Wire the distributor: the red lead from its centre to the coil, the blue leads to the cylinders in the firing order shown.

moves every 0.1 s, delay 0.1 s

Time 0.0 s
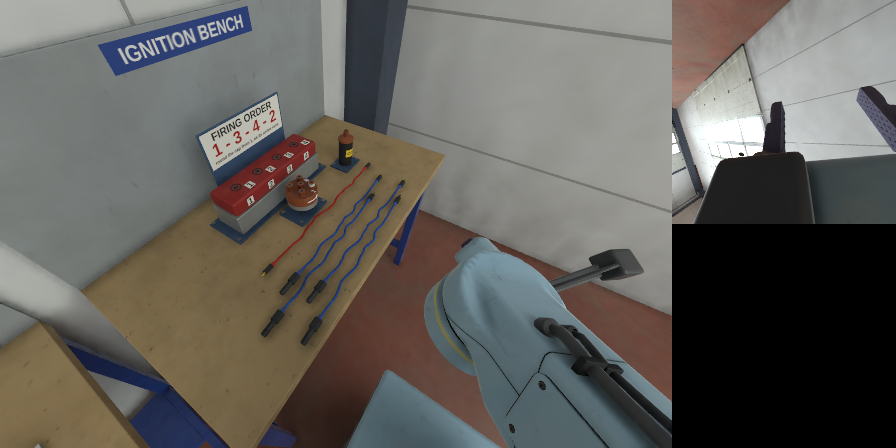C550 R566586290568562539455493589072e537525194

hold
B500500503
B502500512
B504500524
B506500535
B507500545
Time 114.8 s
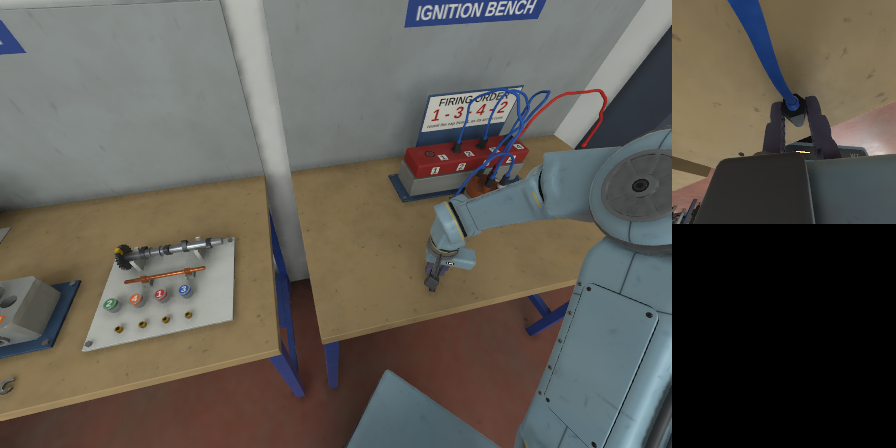C550 R562653337500600500597500476022e572538288

R500491503502500500500
R501482509503499499500
R503473521507499499500
R504469533512499499500
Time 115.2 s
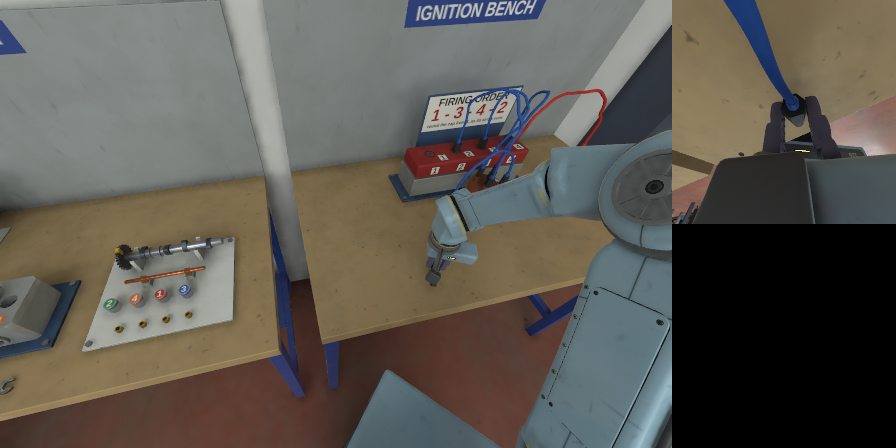C550 R562648340501600504597500477022e572536286

R505469542516498498500
R506471547519498497500
R506473549519498497500
R506473550520498497500
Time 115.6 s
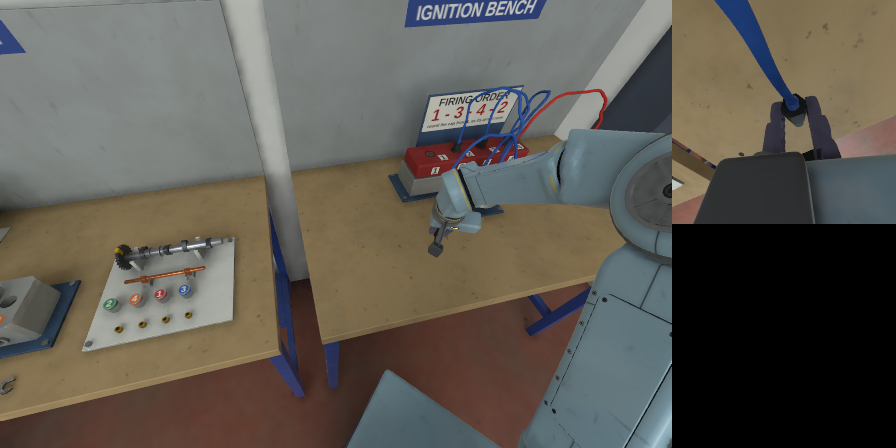C550 R565635359504596528598502480022e570534282

R506475550520498497500
R506474550520498497500
R507473550520498497500
R507474550519498497500
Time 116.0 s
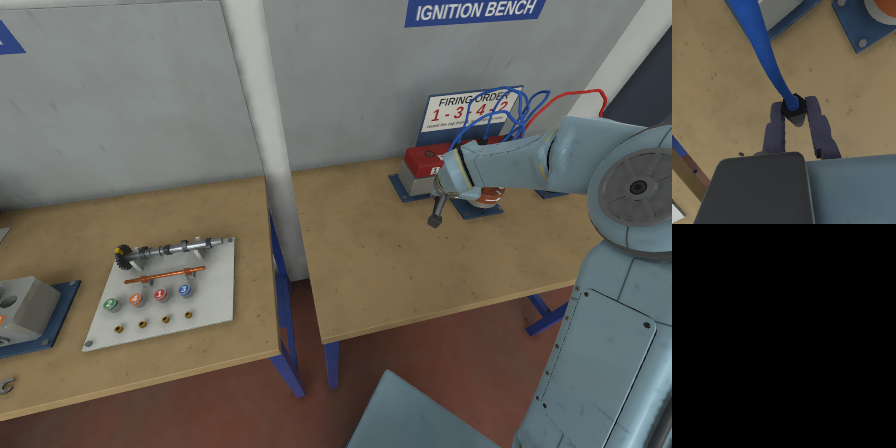C550 R567623381507583555599503484022e568535285

R506475551519499496500
R506477550520499496500
R506480551520499496500
R507484552519499497500
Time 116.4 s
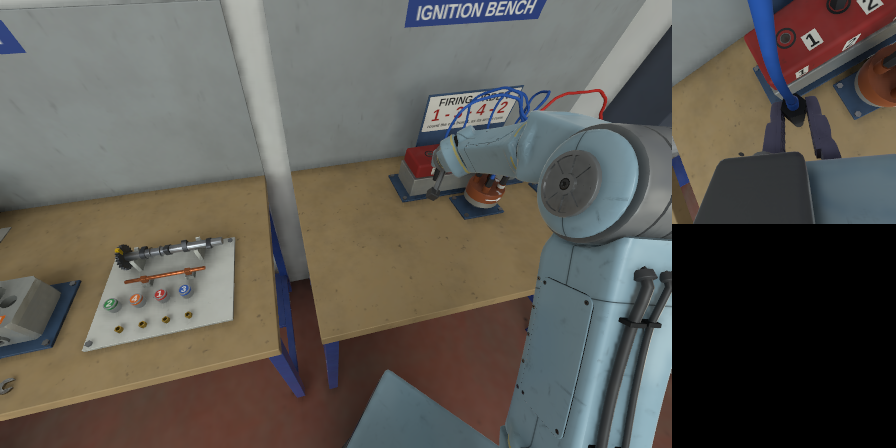C550 R570612403509564576599502487022e562539291

R505491553517499497500
R506498549513499497500
R504502540508499498500
R504504527504500499500
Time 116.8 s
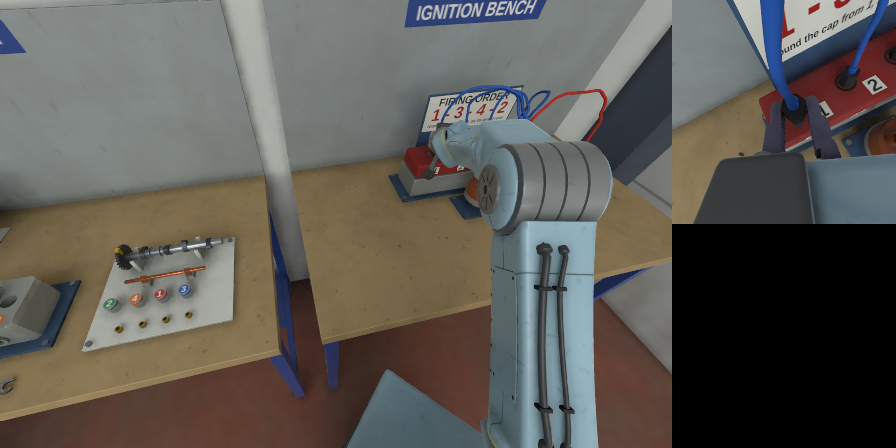C550 R573609425510546588599500489022e556551304

R503502513
R500502504
hold
hold
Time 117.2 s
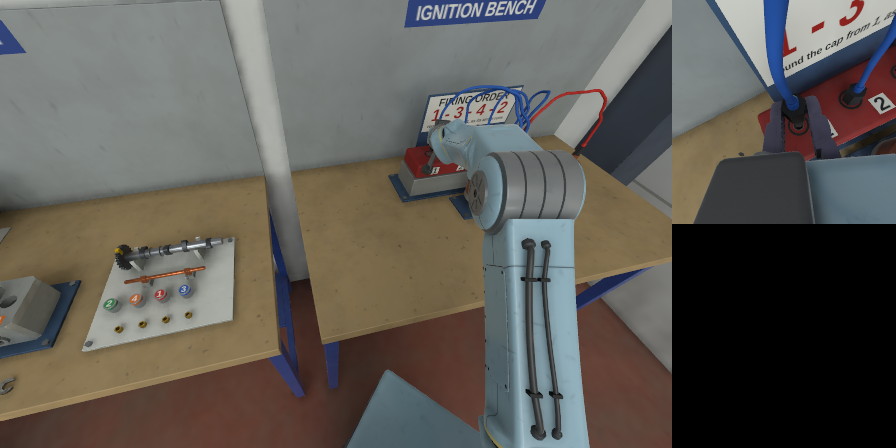C550 R574610430510543589599499489022e557557309

hold
hold
R500505500
R500509500
R500512501499500500500
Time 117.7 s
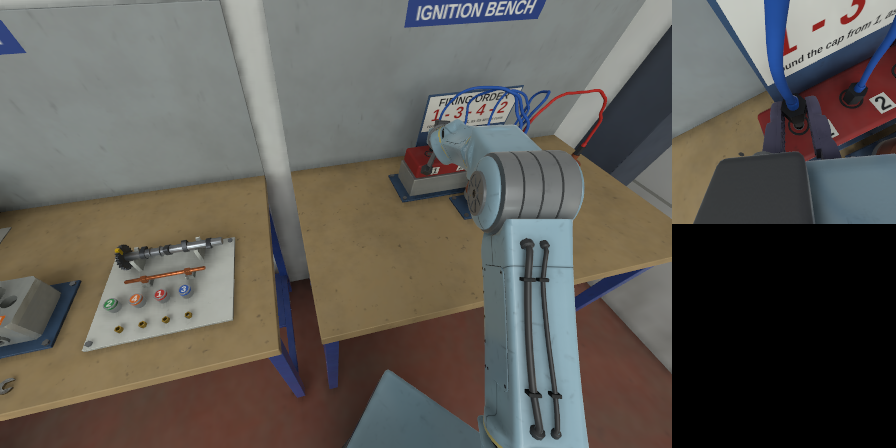C550 R574611430510544589599499489022e556557309

R500513500
R501513500
R500513499
R500514500
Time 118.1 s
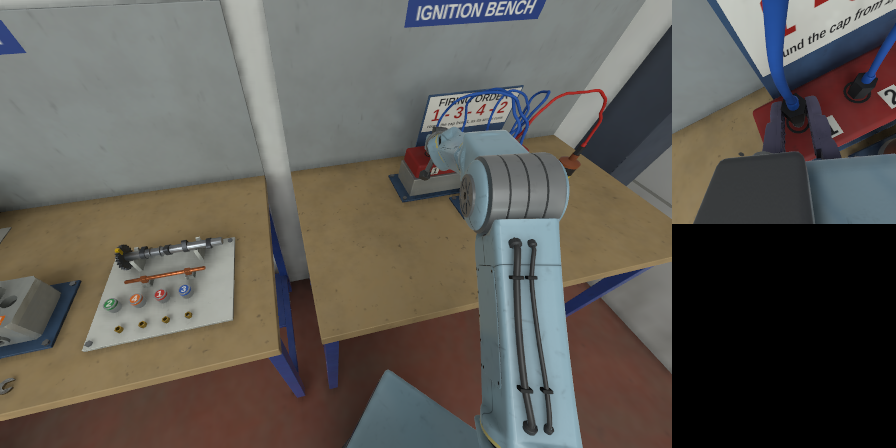C550 R574616430510544589599499489022e555560311

R500514500
R501517500
R501516500499500502500e497507505
R501521500498500503500
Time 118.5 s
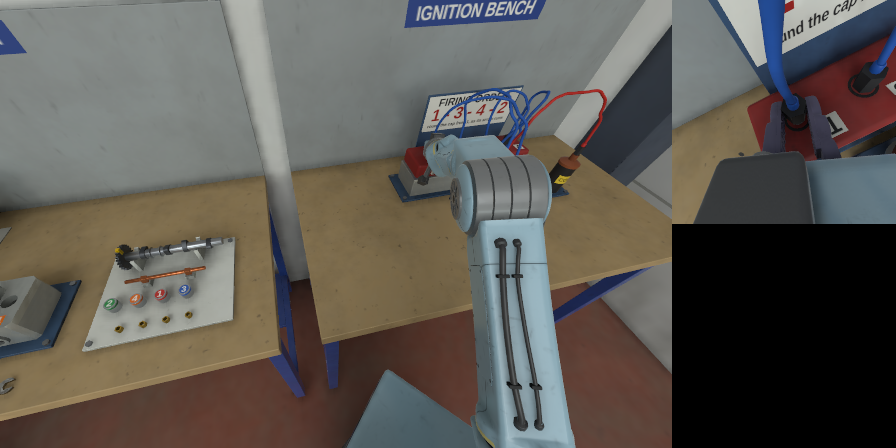C550 R574620430510543590599499489022e553562313

R501527500497501503500
R501532501495501503500
R501529500495501502500
R501522500496500500500
